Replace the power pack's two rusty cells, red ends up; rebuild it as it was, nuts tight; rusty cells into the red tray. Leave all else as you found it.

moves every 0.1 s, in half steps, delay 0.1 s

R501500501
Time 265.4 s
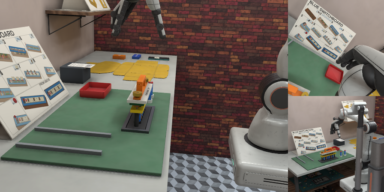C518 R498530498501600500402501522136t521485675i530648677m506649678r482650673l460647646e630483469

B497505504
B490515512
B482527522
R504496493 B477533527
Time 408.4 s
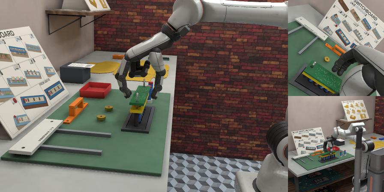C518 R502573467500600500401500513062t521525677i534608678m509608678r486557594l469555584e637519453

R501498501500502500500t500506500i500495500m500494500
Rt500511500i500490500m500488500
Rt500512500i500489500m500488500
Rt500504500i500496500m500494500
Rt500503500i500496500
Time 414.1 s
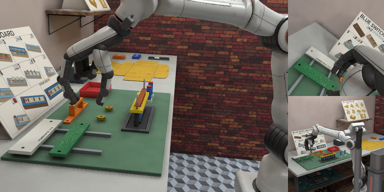C518 R469565434500600500401500513048t521532677i534601678m509601677r486557594l469557582e603520452

R576488579l501499501
R576496579l501499501
R576500579501502499500l501499501
R578504578l500499501
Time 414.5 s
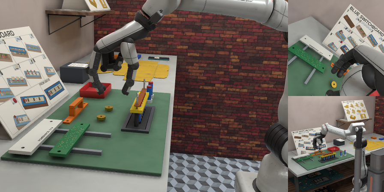C518 R486564451500600500401500513048t521532677i534601678m509601677r486557594l470556584e622518455

R575510575
R568518571
R549528552
R531538531
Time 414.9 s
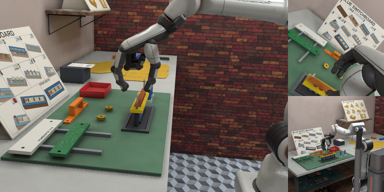C518 R500568465500600500401500514048t521532677i534601678m509601677r486557594l469555584e636519454

R514536514
R504528504
R500514500
R500504500
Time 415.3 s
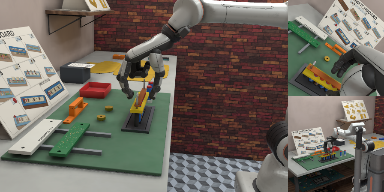C518 R502574467501600500401501514048t521532677i534601678m509601677r486557594l469555584e637519453

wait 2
Rt500506500i500496500m500495500
Rt500511500i500490500m500490500
Rt500512500i500489500m500489500
Rt500511500i500489500m500489500
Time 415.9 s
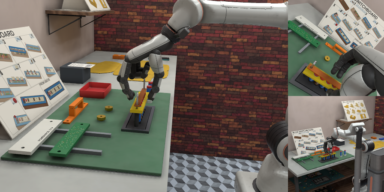C518 R502574467501600500401501514033t521539677i534594678m509594678r486557594l469555584e637519453

Rt500510500i500490500m500490500
Rt500502499i500499500m500499500r500500499
Rt500499500i500499500m500499500r499500500
Rt500501500i500499500m500499500
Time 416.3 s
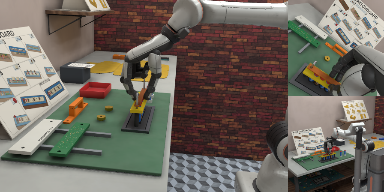C518 R502574467501600500401501514017t521547676i534586678m509586678r486557594l469555584e637519453

Rt501506499i500496499m500496499r500500498l501501498
Rt501510497i499495498m500495498r500500496l501501496
Rt501509497r500500496
Ri499496499r500500496l501501496
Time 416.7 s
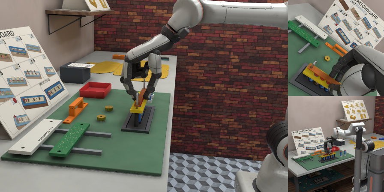C518 R502574467501600500401501514012t522550676i533584677m509584677r486557590l470556581e637519453

Rr500500496l501501497
Rr500501496l501501497
Rr500501496l500501497
R501496501
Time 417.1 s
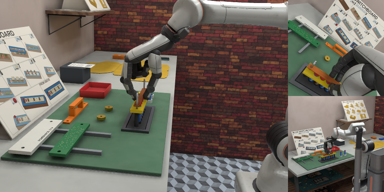C518 R502574467501600500401501514012t522551676i533584678m509584677r486558586l470557577e637519453

R501484501r500501496l500501497
R501468501
R500458500r500501497l500501497
R500454500r499502498
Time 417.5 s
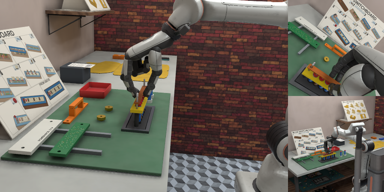C518 R502570467501600500401501514012t522550676i533584678m509584677r486559582l469559574e637519453

R497452500
R490454501
R473474504r500501499
R456498507499502501500
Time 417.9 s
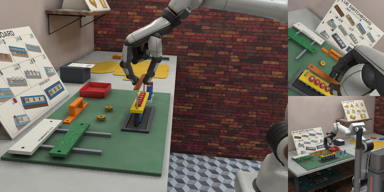C518 R499560467501600500401500514012t522550676i533584678m509584677r486560580l469559572e632518454

R439526510
R429546511500502500500
R426558511
R428562510t500507499
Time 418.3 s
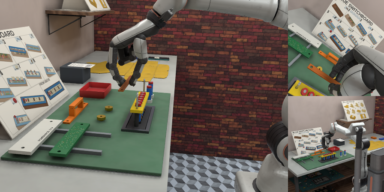C518 R486567469501600500401501515012t522550676i533584678m509584677r486561580l469559572e619518456

R441568508500502503500
R453572507
R473564504t500508498i499495499m499495499
R490550501500502503500
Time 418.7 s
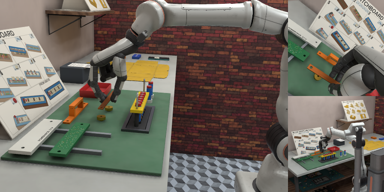C518 R474582471502600500401502516012t521550677i533584678m509584677r486561580l469559572e609519457

R499532501
R501520501
hold
hold
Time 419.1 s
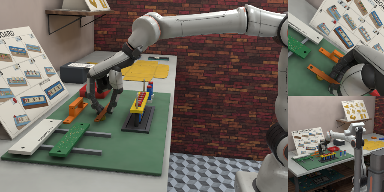C518 R473589471501600500401501516012t521550677i533583678m508583678r486561580l469559572e609519457

R503502500t500507498i500497499m500496498
Rt500502500i500499500m500499500
R503500500t500499500i500501500m500501500
Rt500499500i500502500m500502500
R501500501t500498500i500502500m500502500
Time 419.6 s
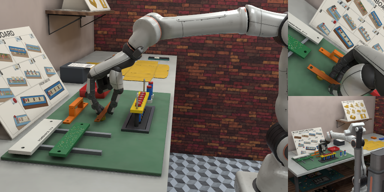C518 R473589471501600500401501517015t521548677i533585678m508585678r486561580l469559572e609519457

Rt500498500i500503500m500503500
Rt500495500i500505500m500505500r500499502l500499502
Rt501490500i500510500m500510500r500498506
Rt501487500i500513500m500513500r500498505l501497507
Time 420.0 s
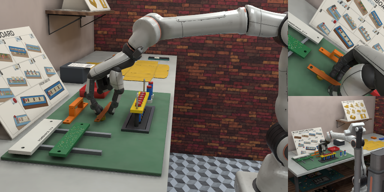C518 R473589471501600500401501517026t521543677i533591678m508591678r486559582l469558574e609519457

Rr500498509l501499505
Rl502497505
Rr500499506l501498504
Rl501499504
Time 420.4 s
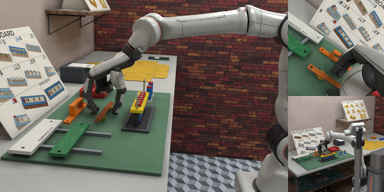C518 R473589471501600500401501517046t521533677i533600678m508600678r486557591l470555581e609519457

Rr500500502
R503496500l500501502
R503482500r500500501
R503466500l500500501
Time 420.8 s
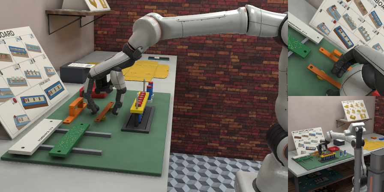C518 R473588471501600500401501517046t521533677i533600678m508600678r486557593l470555584e609519457

R503448500
R508434500500498500500
R527430496
R548432494
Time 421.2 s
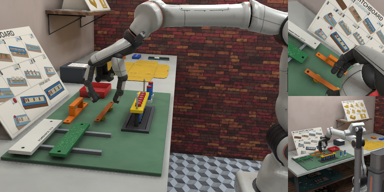C518 R477573470500600500401500516046t521533677i533600678m508600678r486557594l470555584e611518457

R571444492500498500500
R588458489
R588466489
R576476492499498499500
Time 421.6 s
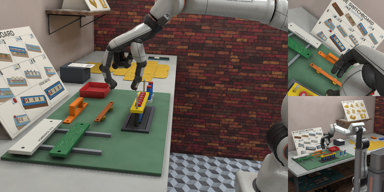C518 R492565468499600500401499515046t521533677i533600678m508600678r486557594l470555584e628518454

R557506494
R538538496500498497500
R520558497
R508562500
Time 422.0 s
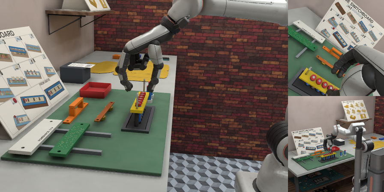C518 R502571467500600500401500514046t521533677i533600678m508600678r486557594l470555584e637519453

R501546501
R500530500
R501512501
R501504501
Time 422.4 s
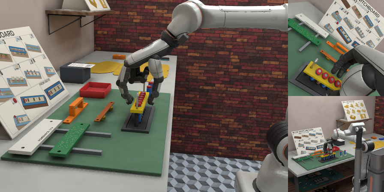C518 R502578467500600500401501514046t521533677i533600678m508600678r486557594l470555584e637519453

hold
hold
R501498499t500504500i500497500m500497500
R501498499500498500500t500506500i500495500m500495500
Rt500506500i500495500m501495500
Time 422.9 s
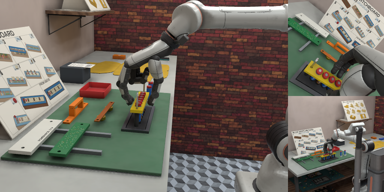C518 R502578467500600500401500513040t521536677i533598678m508598678r486557594l470555584e638519453

Rt500505500i500495500m501495500
Rt500501500i500499500m500499500
Rt500506498i500498499m500498499r500500498l500501499
Rt501512497i500495499m499495498r500500496l501501496
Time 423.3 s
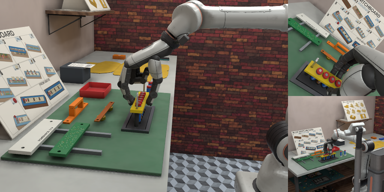C518 R502578467500600500401500513034t522539677i533595678m509594678r486557594l470555584e637519453

R501498501t501515496i499493498m500493497r500500496
R501482501t501513497r500500496l501501496
R500464500t501514497i499493498m500493498r500500496l501501497
R500456500r500500496l501501497
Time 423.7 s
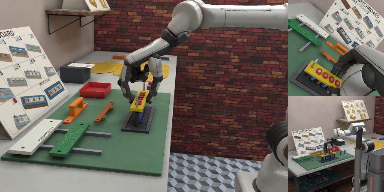C518 R502575467500600500401500513031t522541676i533593678m509593677r486557588l470557579e637519453

R501454501r500501496l500501497
R501450501r500501496l500501497
R501450499
R496448490r499501496l500501497
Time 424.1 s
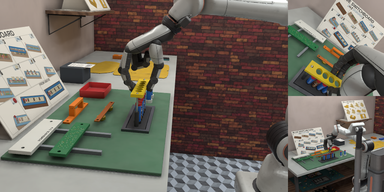C518 R502564467500600500401500513031t522541676i533593678m509593678r486558583l470558575e636519453

R489448477
R477468455
R466488432r500502499l500501499
R456510416
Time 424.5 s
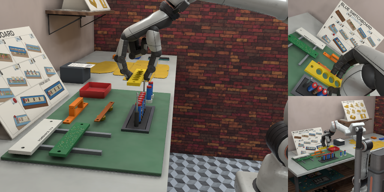C518 R497557457501600500401501513031t522541676i533593678m509593678r486559580l469559573e630518455

R452518409
R454522408r499502499
R455522409
R456520414
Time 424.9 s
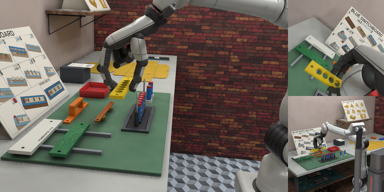C518 R486561437501600501401501513031t522541676i533593678m509593678r485561580l469560572e619518455

R458524418
R466536432
R475552446
R483572463
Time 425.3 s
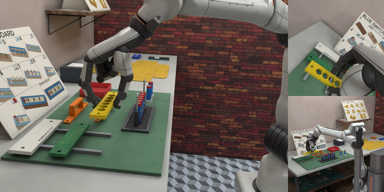C518 R478572420501600501401501513031t522541676i534593678m509593678r485561579l469560572e610519452

R489586477
R496580490
R500562500
R501540504
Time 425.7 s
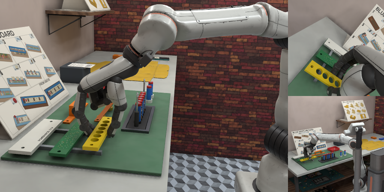C518 R476586418501600500401501513031t522541676i534593678m509593678r485561580l469560572e608519451

R501522504
R503508503
hold
hold
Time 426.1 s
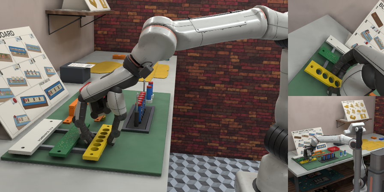C518 R476590418500600500401500513031t522541676i533593678m509593677r485561580l469560572e608519451

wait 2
Rt501510497i499495499m500495498
Rt500503499i500498499m500498499
Rt500499500i500501500m500501500
R501498501t500499500i500502500m500502500
Rt500499500i500502500m500502500
Rt500498500i500503500m500502500
Rt500497500i500503500m500503500
Rt500497500i500501500m500502500r500499502l500499502
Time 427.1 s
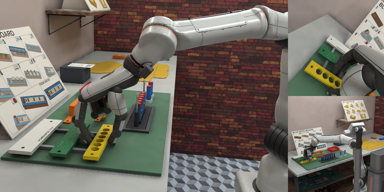C518 R476590418500600500401500513037t521538676i534597677m509596678r485561580l469560572e608519451

R501496501r501496505l501497504
R501484501r500497509l501497508
R501468501t500499500r500500506l501499504
R503454503i500501500r500500504l500500502
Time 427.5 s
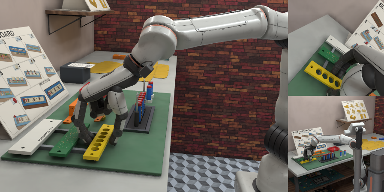C518 R476588418500600500401500513040t521536676i534597677m509598678r486558587l469557579e609519451

R503444506503500500500r500500503l500500502
R506430511504500499500
R511420517504500499500r500500503l501500502
R518422530506500500500r500500503l501500502
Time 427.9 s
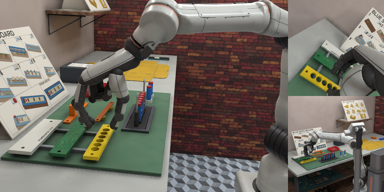C518 R477574420501600502401500513042t521535676i534598677m509598678r486558590l469557581e609519451

R525436542507500499500
R534450554507500499500r500499502l500499502
R538464564507500499500
R544480575508500497500
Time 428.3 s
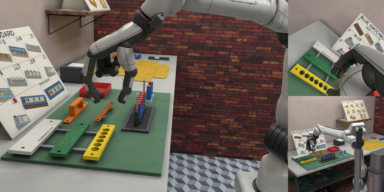C518 R483561430501600507401500513042t521535676i534598677m509598678r486557594l469556583e615518454

R548494582508500497500l501500501
R549502586510500499500
R549508584510502499500
R546520578508502497500
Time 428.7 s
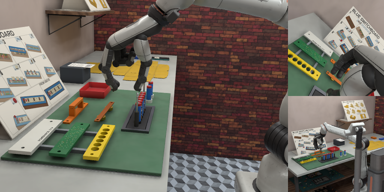C518 R494560448502599513401500513042t521535676i534598677m509598678r486557594l470556584e628518456

R539530565507500499500
R524534541
R511532520
R504520507
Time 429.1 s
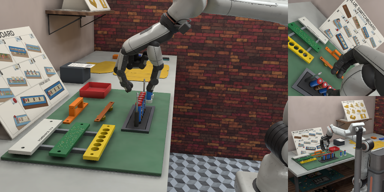C518 R501567460502599516401500513042t521535676i534598677m509598678r486557594l470556584e635519456

R501506501
hold
R500498500501500499500
hold
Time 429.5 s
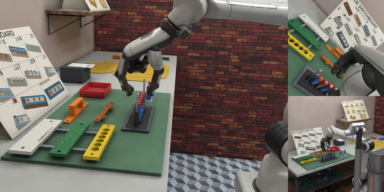C518 R501568460503599517401500513042t521535676i534598677m509598678r486557594l470556584e635519456

hold
Rt507506501i498497501m498504500
Rm498506501
Rt507506500i498497500m498506501
